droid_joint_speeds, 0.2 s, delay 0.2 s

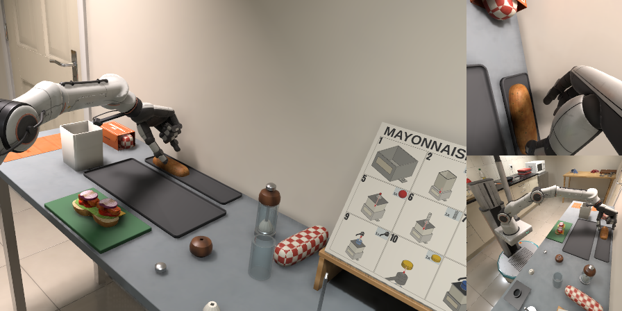R joints -38 56 44 -55 53 -6, 817 434 60, 37 -45 -81, 78 62 1, 55, tips 21 14 176, 22 119 178, 9 62 106, -14 57 94, -30 55 85. Torso joints 376. Base. Camera 176 -710 632, 57 72 -40, 80 -59 8

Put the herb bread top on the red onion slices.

[0.00, 0.01, 0.05, -0.03, -0.06, 0.08, 0.59, 0.000, 0.000, 0.000, 0.000, 0.000, 0.000, 0.000, 0.000, 0.000, 0.000, 0.000, 0.000, 0.000, 0.000, 0.000, 0.000, 0.000, 0.000, 0.00]
